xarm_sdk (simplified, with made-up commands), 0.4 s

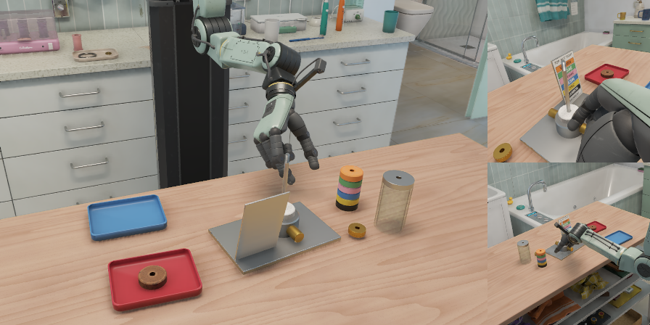R 676 81 939, 54 34 -77, 54 -84 0, 41, tips 19 15 149, 20 97 150, 8 52 89, -14 48 79. Camera 1489 -292 1438, -84 26 -48, 28 96 3
arm.set_servo_cartesian([676.0, 81.1, 938.6, 179.8, -39.5, 32.5])
arm.set_gripper_position(300)
arm.move_thumb(19.3, 14.9, 149.0)
arm.move_index(19.7, 97.4, 149.6)
arm.move_middle(7.6, 52.0, 89.3)
arm.move_ring(-13.6, 48.4, 79.3)

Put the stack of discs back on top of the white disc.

arm.set_servo_cartesian([659.3, 144.9, 914.6, 180.3, -43.4, 32.5])
arm.set_gripper_position(301)
arm.move_thumb(19.5, 14.4, 149.0)
arm.move_index(19.7, 97.5, 149.5)
arm.move_middle(7.6, 52.0, 89.5)
arm.move_ring(-13.6, 48.5, 78.9)
